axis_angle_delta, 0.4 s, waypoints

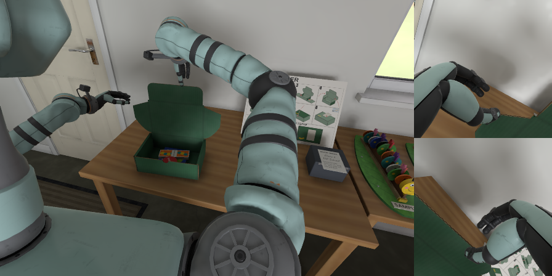R 681 -35 1079, 21 -1 -98, 98 -3 21, 35, tips 13 16 104, 18 64 106, 4 63 105. L 684 190 980, 38 -89 -26, -92 -40 0, 30, tips 13 -18 104, 18 -61 105, 4 -61 105. Base. Camera 10 -191 1323, 81 8 -58, 12 -99 3

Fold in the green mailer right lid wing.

right position: 0.0 0.0 0.0; rotation: -0.56 0.24 0.79 0.1; gripper: 3.7; thumb: 0.0 -0.1 0.0; index: 0.0 -0.1 0.0; middle: 0.0 0.0 0.0
left position: 0.0 -0.2 0.0; rotation: 0.22 0.74 -0.64 0.2; gripper: 3.1; thumb: 0.0 0.0 0.0; index: 0.0 0.1 0.0; middle: 0.0 0.0 0.0
base: -0.1 0.0 0.0
